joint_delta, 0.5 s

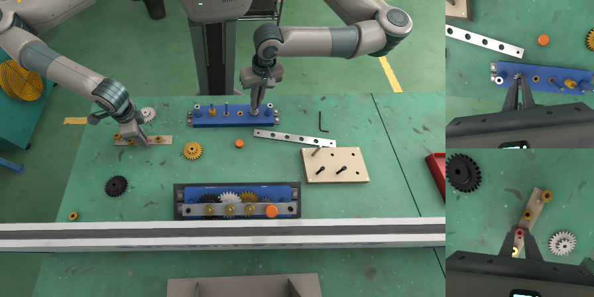R joints 80 64 -98 118 -102 77 -40, 497 -361 20, 0 0 -100, -100 -10 0, 22. L joints 79 28 -87 125 -99 94 -79, 458 76 89, 0 0 -100, 9 -100 0, 9. Torso joints 738. Base. Camera 933 -126 736, -44 7 -90, 18 98 -1

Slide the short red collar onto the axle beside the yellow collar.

R515500509511516519501478 L500499498499499500500516 B500500500
